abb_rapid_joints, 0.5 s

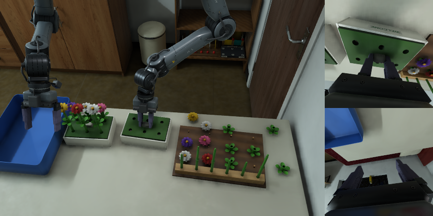R joints -13 19 -13 121 -8 -71 29, 450 -219 1042, 57 0 -82, 0 100 0, 94. L joints -9 26 -61 100 28 -60 35, 257 87 840, 34 -3 -94, 7 100 0, 33. Torso joints 639. Base. Camera 964 294 1787, -64 -12 -76, -12 99 -5
T_ROB_R: MoveAbsJ [-13.0,18.7,-12.7,121.5,-7.8,-70.8,29.4], vmax, fine, tool0;
T_ROB_R: g_MoveTo 94.0;
T_ROB_L: MoveAbsJ [-9.4,25.6,-61.0,100.0,27.6,-60.0,34.6], vmax, fine, tool0;
T_ROB_L: g_MoveTo 33.2;
Set_torso [639.0];
Set_base [0.0,0.0,0.0];

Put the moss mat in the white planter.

T_ROB_L: MoveAbsJ [-9.4,25.6,-60.7,99.8,26.8,-59.7,34.6], vmax, fine, tool0;
T_ROB_L: g_MoveTo 50.2;
